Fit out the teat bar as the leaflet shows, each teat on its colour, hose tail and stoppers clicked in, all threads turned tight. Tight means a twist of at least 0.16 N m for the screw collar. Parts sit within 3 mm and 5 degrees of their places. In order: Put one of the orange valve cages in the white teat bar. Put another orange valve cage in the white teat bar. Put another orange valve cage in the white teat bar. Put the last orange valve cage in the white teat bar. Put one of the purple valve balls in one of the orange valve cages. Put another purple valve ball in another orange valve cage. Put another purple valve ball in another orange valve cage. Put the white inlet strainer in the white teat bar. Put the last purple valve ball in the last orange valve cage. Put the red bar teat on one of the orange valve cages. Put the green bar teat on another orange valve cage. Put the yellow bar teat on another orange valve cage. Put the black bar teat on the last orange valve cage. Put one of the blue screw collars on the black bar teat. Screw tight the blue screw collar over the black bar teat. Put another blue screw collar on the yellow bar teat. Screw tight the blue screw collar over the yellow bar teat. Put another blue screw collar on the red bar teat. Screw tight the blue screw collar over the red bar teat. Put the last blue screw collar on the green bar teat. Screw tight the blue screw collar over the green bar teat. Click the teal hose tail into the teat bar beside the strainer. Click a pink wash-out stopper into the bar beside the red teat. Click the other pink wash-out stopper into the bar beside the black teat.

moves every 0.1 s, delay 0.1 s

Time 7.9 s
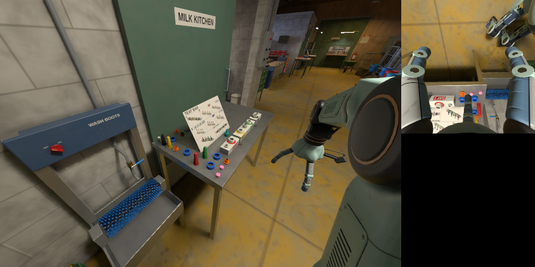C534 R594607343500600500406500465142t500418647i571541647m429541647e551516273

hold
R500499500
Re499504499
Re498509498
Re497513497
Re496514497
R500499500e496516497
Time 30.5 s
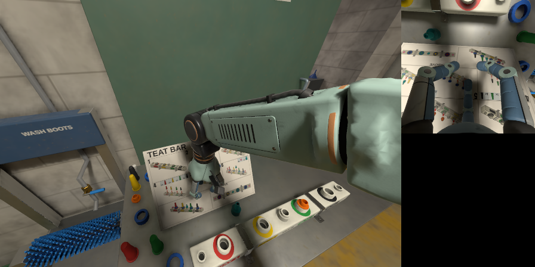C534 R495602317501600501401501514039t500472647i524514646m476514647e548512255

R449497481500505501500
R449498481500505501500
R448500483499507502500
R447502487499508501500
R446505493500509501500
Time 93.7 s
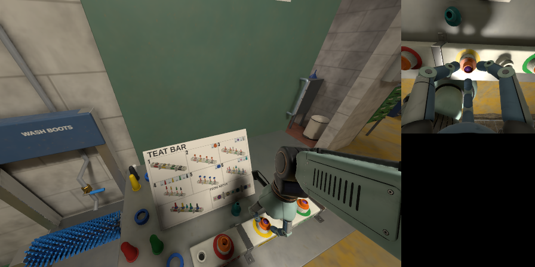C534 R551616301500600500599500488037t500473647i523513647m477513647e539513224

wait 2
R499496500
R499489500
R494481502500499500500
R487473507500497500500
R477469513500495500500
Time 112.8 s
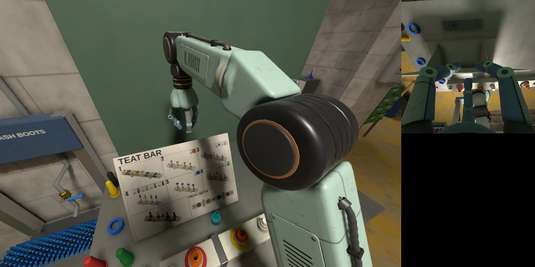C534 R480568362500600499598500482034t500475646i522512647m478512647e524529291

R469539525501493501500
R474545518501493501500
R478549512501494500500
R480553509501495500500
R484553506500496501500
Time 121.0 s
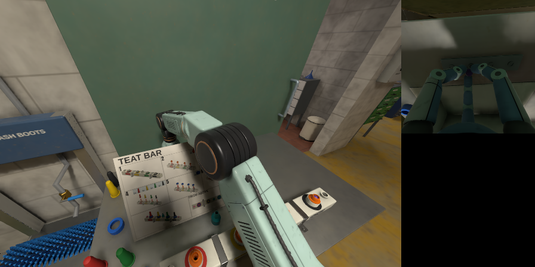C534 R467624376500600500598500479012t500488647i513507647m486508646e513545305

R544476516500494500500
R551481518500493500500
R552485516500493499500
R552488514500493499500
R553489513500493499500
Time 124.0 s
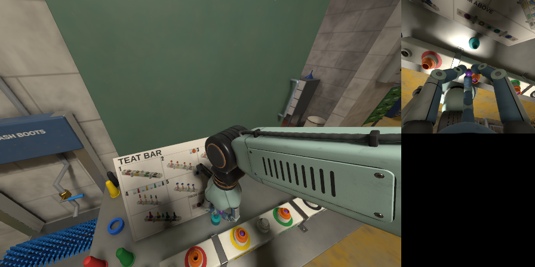C534 R509605297501600501598499521012t500488647i512508647m486508646e564512236

R463508458
R468511463499501501500
R475513470
R484513481499501501500
R491511490
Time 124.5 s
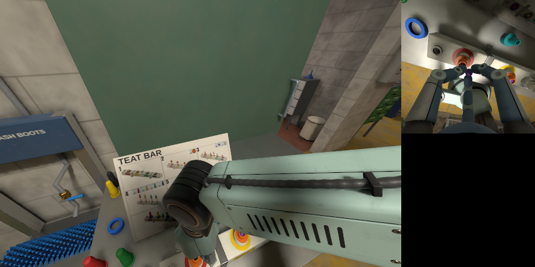C534 R495611280501600501598499520012t500488647i512508647m486508646e568513248

R496507496
hold
hold
hold
R498503500
R498507500
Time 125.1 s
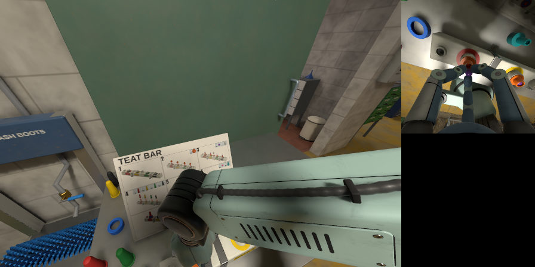C534 R494613279500600500598500520012t500488647i512508647m486508646e566513249

R498507500
R499504500
hold
hold
hold
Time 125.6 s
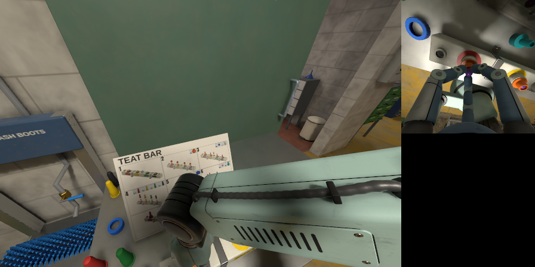C534 R494616279500600500598500520012t500488647i512508647m486508646e565512249

R500501500t500502499i498499498m502499499
Rt500501500i499500500m501500500
Rt500498500i502501500m498501500
R500499500t500495500i504502500m496502500
R500493500t500487500i509505500m491505500
R498485499t500477500i518510500m482511500
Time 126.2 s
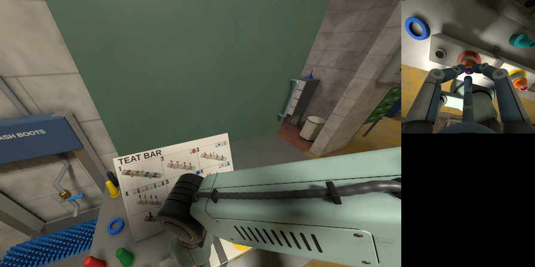C534 R494614279500600500598500520029t500478647i519511647m480512646e566512249

R489477499500498500500t500482500i515508500m487508500
R477473500500496500500
R463477500500495500500
R452482499500495500500
R447489498500495500500
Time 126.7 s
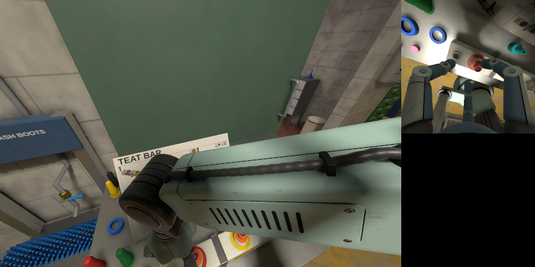C534 R479603278500600500596500527056t500464647i531518647m469518646e558512255

R445494498500495501500
R445498498499495501500
R445501498499495501500
R444505498500495501500
R446507498500495501500
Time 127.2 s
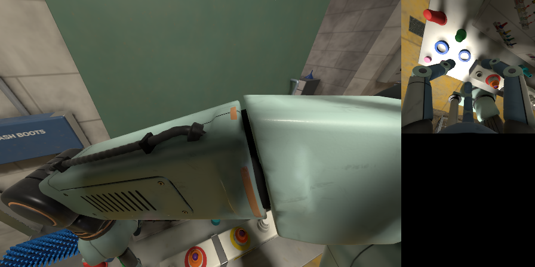C534 R446602277500600500593500537056t500464647i532518647m469518646e532515263

R446510499500495501500
R448514499500495501500
R455517499500496501500
R466518499500497501500
R480516500500497501500
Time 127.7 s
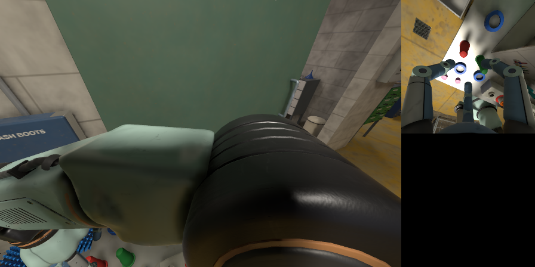C534 R424609276500600500590500543056t500464647i532518647m469518646e508524265

R491513500
R497507500
hold
hold
hold
R501510501t500506499i495497500m504497500
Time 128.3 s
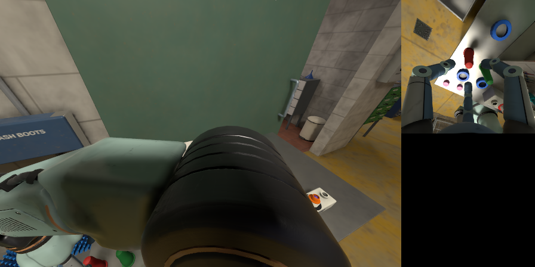C534 R421613276500600500590500545056t500464647i532518647m469518646e505526265

R500521502
R500526501t500506500m504498500
R500528501t500505500i495497500m504498500
R500529500t500504500i495497500m504498500
R500529500t500505500i495497500m504498500
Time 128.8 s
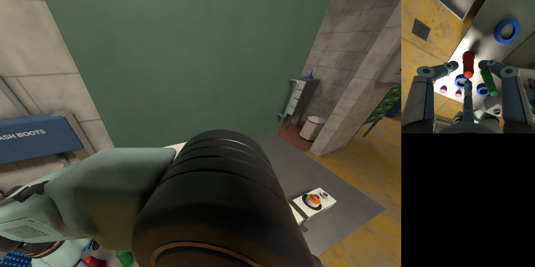C534 R421625276500600500590500544042t500472647i525515647m474515646e501529267

R500524500t500505500i495497500m504498500
R500517500t500505500i495497500m504498500
R500508500t500505500i495497500m504498500
Rt500505500i495497500m504497500
Rt500505500i498499500m504497500
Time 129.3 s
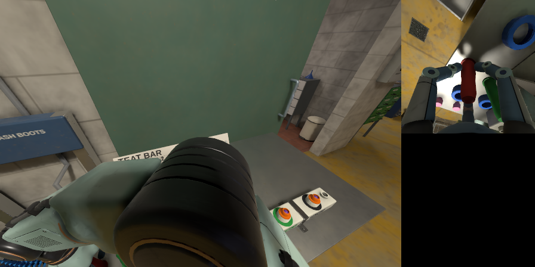C534 R421634276500600500590500544027t500480647i518511647m480512647e498531268

Rt500502499i497498498m502498499
Ri496498498m503499499
hold
R500498500i497498499
R500490500m502499499
R501479500
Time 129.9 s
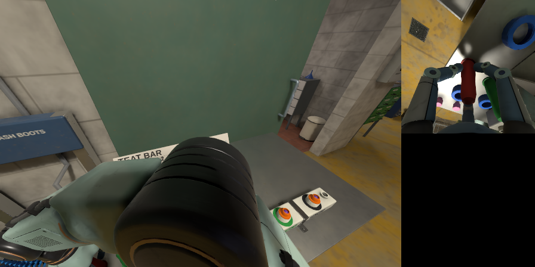C534 R422632276500600500590500544026t500480646i518510647m480512647e499530267

R503465500
R507456500
R517454500
R528456501
R538463501
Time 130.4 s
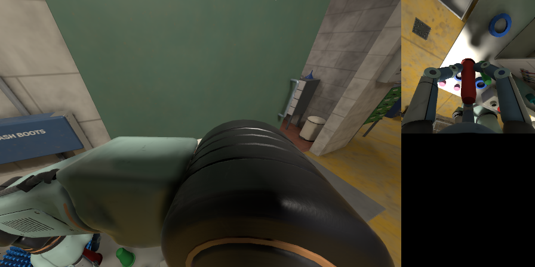C534 R429611276499600500590501545026t500480646i518510647m480512647e512522265

R545468502
R547474502
R549479501
R551483501
R553486501
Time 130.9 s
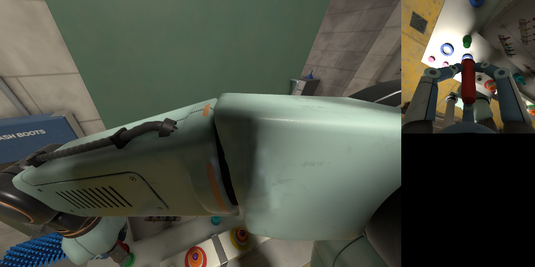C534 R457596277499600500590501545026t500480646i518510647m480512647e538514262

R554489501
R554492501
R555496502
R552500502
R545506501i497499499m502498499
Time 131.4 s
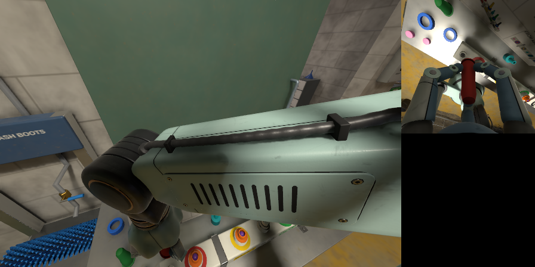C534 R483594278499600500590501544026t500480646i518510647m480512647e565513252

R536510501
R522512501
R510511500
R504506500
R501502500
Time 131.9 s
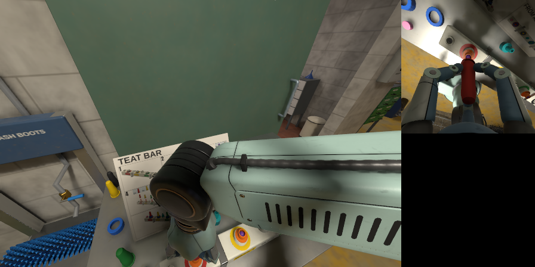C534 R495599278499600500590501544026t500480646i517510647m480511647e573514246

hold
hold
R499510501
R499521501
R499524500
R500522500
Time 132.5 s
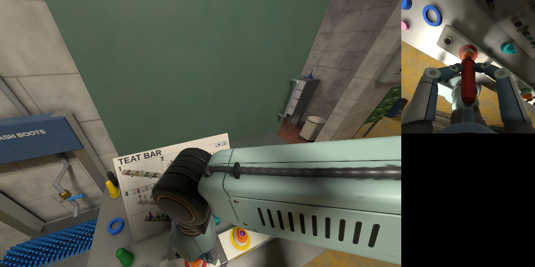C534 R494606279500600500590500545026t500480646i517510647m480511647e570513247

R501519500
R500515500
R500511500
R500508500
R500504500
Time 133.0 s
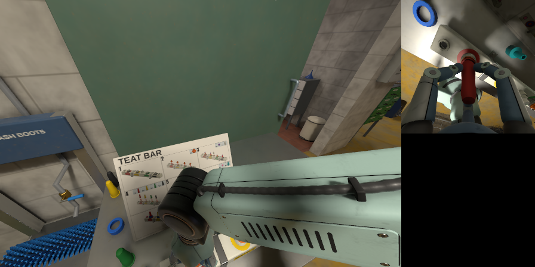C534 R494613279500600500590500544026t500480646i517510647m480511647e567513248

hold
hold
R500500500t500501499i499499499m502500499
R500501500t500499500i500500501m501500500
Rt500498500i502501500m498501500
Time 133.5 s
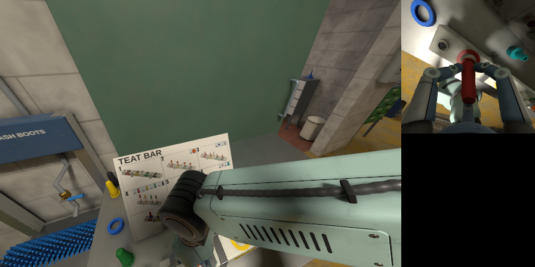C534 R494614279500600500590500544027t500479646i518510647m480512647e566513248

R500499500t500496500i504502500m496502500
R500492500t500490500i510506499m491505500
R500484500t500486500i512507500m490506500
R500473500
R500463500
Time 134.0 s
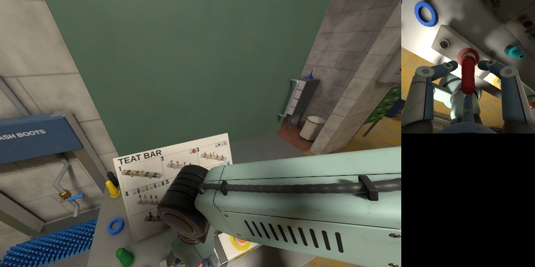C534 R494607279499600500590501544052t500466646i529517647m470517647e570513247

R497455500
R491454500500500499500
R473473501
R455494502
R447510503
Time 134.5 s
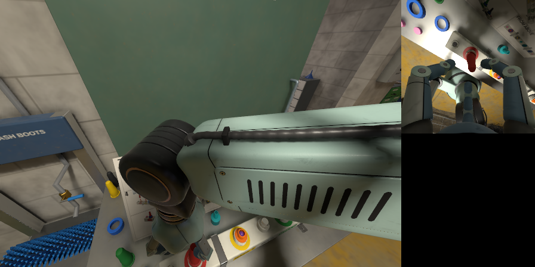C534 R480591279501600500590500545056t500464646i531518647m469518647e565513253

R447516503
R450521502
R451524502
R450526502
R452527502
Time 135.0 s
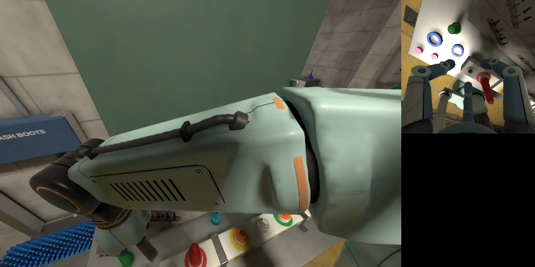C534 R454603280501600500590499545056t500464646i531518647m469518647e537514262

R460526502
R468523502
R480518501
R489514500
R496507500
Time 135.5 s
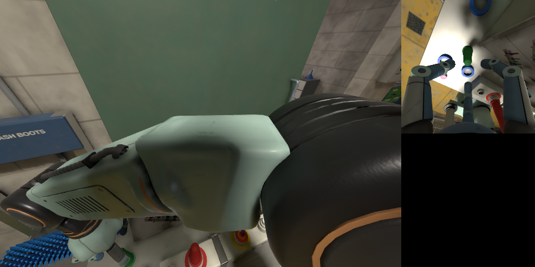C534 R441612280501600500590499545056t500464646i531518647m469518647e521519266

hold
R500500501
hold
R500502500t500505500i495497500m504497500
R500510500
R500519501t500504500i495497500m504497500
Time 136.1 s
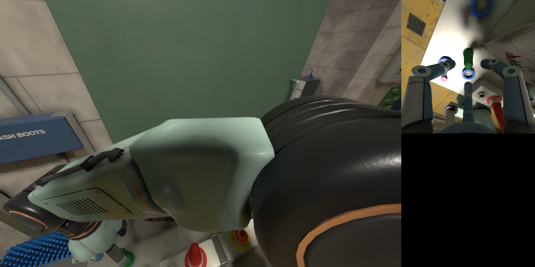C534 R441615281500600500590500545049t500468646i528516647m471516647e520519266

R500525501t500504500i495497500m505498500
R501528500t500504500i495497500m505498500
R501529500t500504500i495497500m505498500
R500528500t500504500i495497499m504497500
R500523500t500504500i495497499m504497500
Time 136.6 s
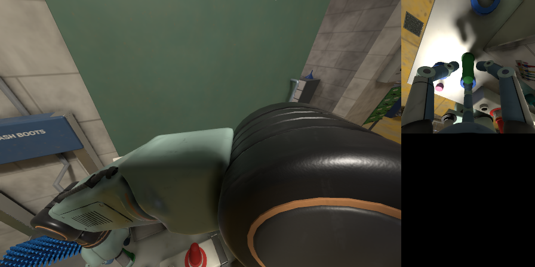C534 R441628281501600500590500544036t500473646i521512647m477513647e514522268

R500516500t500504500i495497500m504497500
R500509500t500504500i496498500m505497500
Rt500504500i501500500m505498500
Rt500504501i501501500m500500499
Rt500501499i496498498m503498498
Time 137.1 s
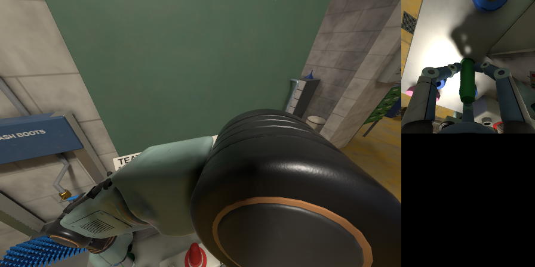C534 R441634281500600500590500544026t500478647i518510647m482511647e512523268

Rt500501499i494497498
Rm504497499
R501499500i496499499m504498499
R503490501
R507481504
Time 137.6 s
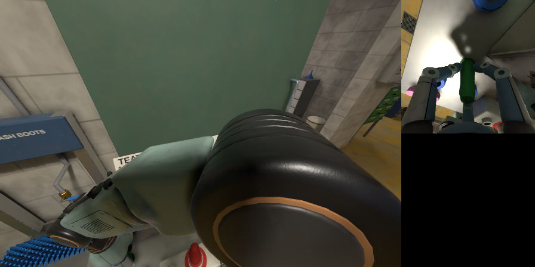C534 R441634281500600500590500544026t500478647i517509647m481510647e513522268

R520476510
R534477516500499500500
R543480520
R547485521
R549489521
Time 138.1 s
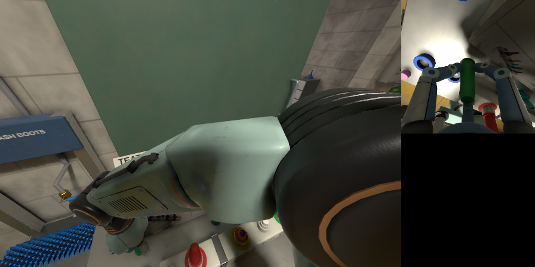C534 R457622289499600500589501545025t500478646i517510647m481510647e531516265

R551490522
R551491522500499499500
R551492521
R551492520
R551491519
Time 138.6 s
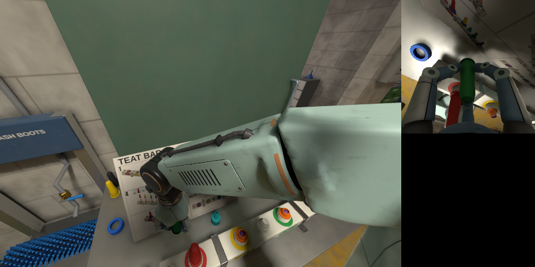C534 R484617300499600499589501546025t500478646i517510647m481510647e549512256

R552491518
R552491518
R553491518
R553491518
R553490518
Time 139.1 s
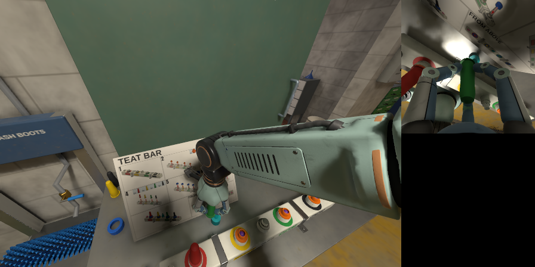C534 R515612311499600500589501546025t500478646i517510647m482510647e552511242

R552490519t500502499i498498499m504499499
R550490522
R549491525
R549492527
R548492527
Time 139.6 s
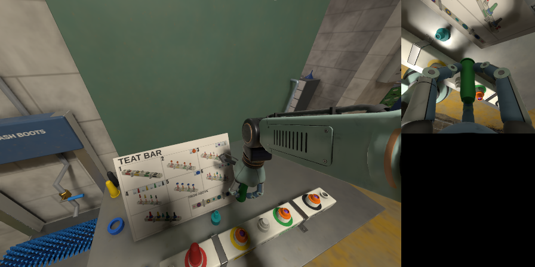C534 R542607323499600500589501546025t500479646i517509647m482510647e543511243

R551490525
R551489519
R552488508
R553486498500501499500
R553485490
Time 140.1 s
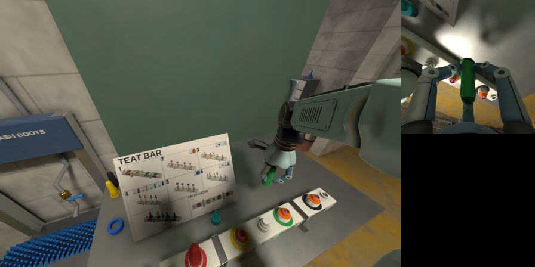C534 R567601331499600500589501546025t500479646i517509647m482510647e540512253

R552486485
R545488484i496500499m502498499
R537492486
R526496489
R516499493
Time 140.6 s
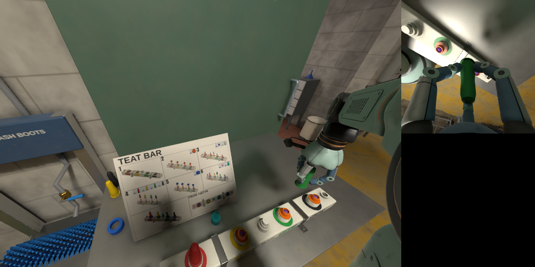C534 R592595323499600500589501545025t500479646i516510647m481510647e540512256

R507500497500501499500
R503500499
hold
R500500500
Ri498498499
B499504500
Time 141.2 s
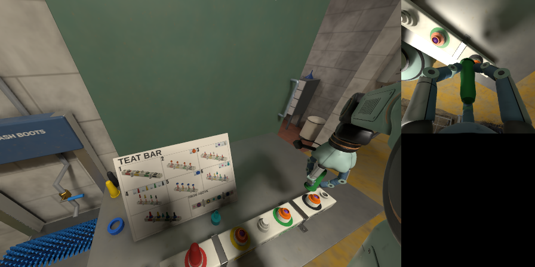C534 R594595322500600500590500545025t500479646i517510647m481510647e540513256

B498511500
B497519500
B496526500
B495530500
B494532500
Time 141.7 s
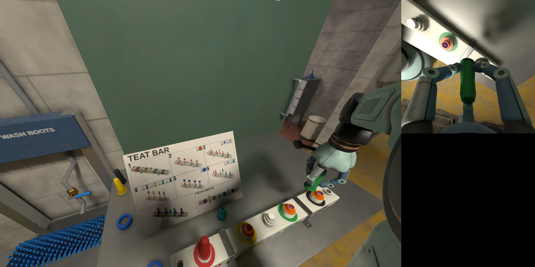C534 R594595322500600500590500545025t500479646i517509647m481510647e540513256

B494531500
B495529500
B496524499
B497518499
B498510500
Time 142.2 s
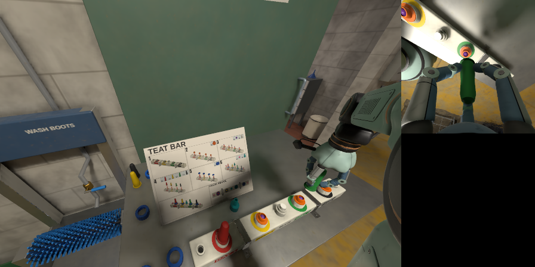C534 R594595322500600501590500545025t500479646i517509647m481510647e540512257

hold
hold
hold
hold
hold
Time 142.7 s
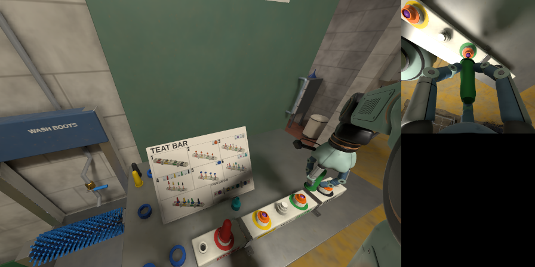C534 R594595322500600500590500545025t500479646i517509647m481510647e540513256

R500513500
R501527501
R501532501
R500529500
R500524500
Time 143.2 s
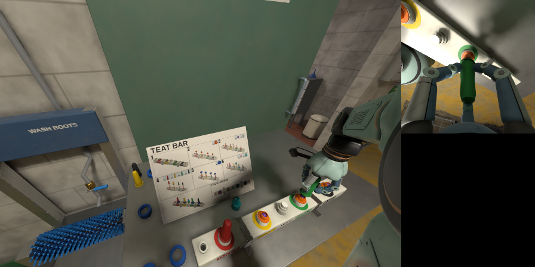C534 R594609322500600500590500544025t500479646i517509647m481510647e542513260

R500519500
R500515500
R500510500
R500506500
hold
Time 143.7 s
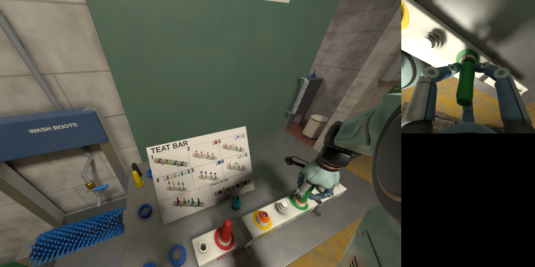C534 R594615322500600500590500544025t500478646i517509647m481510647e544513262

hold
hold
R500500500t500501500i499500500m502499500
R500501500t500499500i499500500m500500501
Rt500498500i502501500m498501500
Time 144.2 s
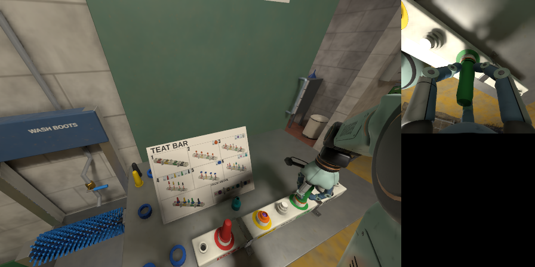C534 R594615322500600500590500544026t500478647i517510647m481510648e544513262

Rt500496500i504502500m496502499
Rt500490500i511506500m491506499
Rt500488500i513508500m488507500
Rm491506500
hold
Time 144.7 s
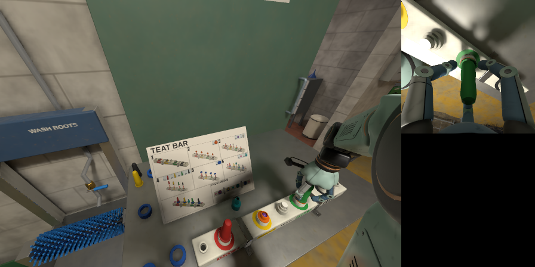C534 R594615322500600500590500544055t500464646i530517647m469517647e544513262

hold
hold
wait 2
R500496500
R500489500
R500479500
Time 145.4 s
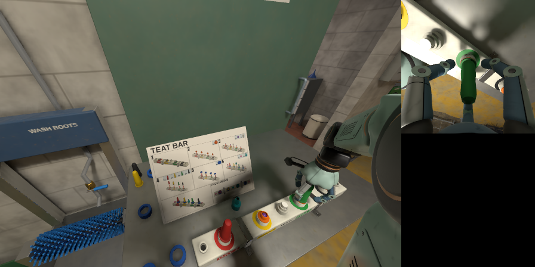C534 R594613322500600500590500544057t500464646i532518647m468518647e543513261

R500468500
R499458500
R498451501499500500500
R489453507499501500500
R474463515500502500500
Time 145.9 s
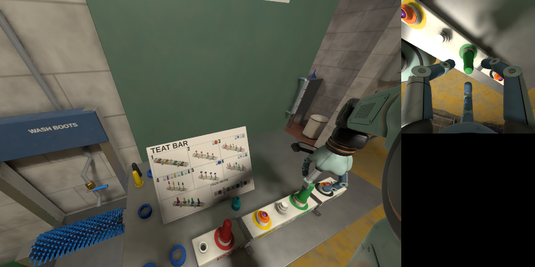C534 R592591324500600500590500544057t500464646i532518647m468518647e539512256

R461474521500502500500
R455483523500502500500
R452488523500503501500
R451491522500503501500
R451492520500503501500
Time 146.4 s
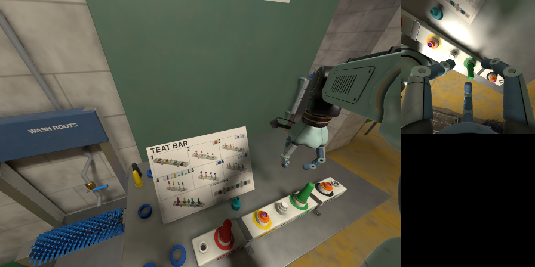C534 R568581335501600500592499540057t500464646i532518647m468518647e540512253

R450493519500503501500
R449493517500503501500
R448493515
R447492511501502501500
R447491508501503501500
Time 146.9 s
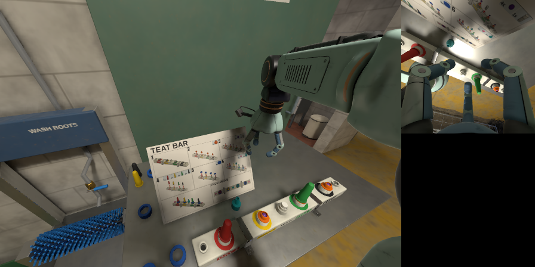C534 R540576343501600500593499535057t500464646i532518647m468518647e543512256

R446491507500503501500
R446492506500503501500
R446491505500503501500
R446491504500502501500
R446492505500502501500
